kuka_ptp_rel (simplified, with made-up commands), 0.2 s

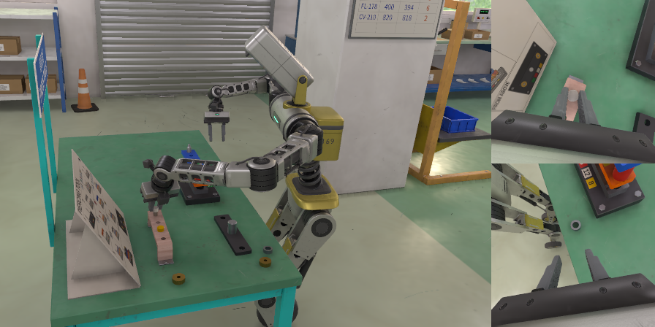R joints 85 100 -91 118 -65 78 -79, 292 -353 104, -2 46 -89, 100 5 0, 46. L joints 86 52 -92 78 -69 64 -50, 550 243 93, 17 -47 -87, -94 -35 0, 20. Torso joints 412. Base. Camera 505 1631 861, -16 -90 -40, -99 15 6

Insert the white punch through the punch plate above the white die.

L: PTP_REL {A1 2.16, A2 0.24, A3 0.85, A4 0.37, A5 0.25, A6 2.55, A7 1.22}
L: GRIP(0.0)
